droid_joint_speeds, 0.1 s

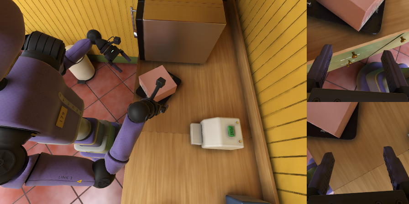R joints 55 9 -52 98 -133 84 -6, 392 81 182, 31 49 -81, 92 -38 12, 68. L joints -30 12 56 125 83 -82 126, 219 303 119, 72 -38 -57, -43 -90 6, 68. Torso joints 465. Camera 380 -143 748, -1 38 -93, 100 6 2

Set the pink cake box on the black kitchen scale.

done
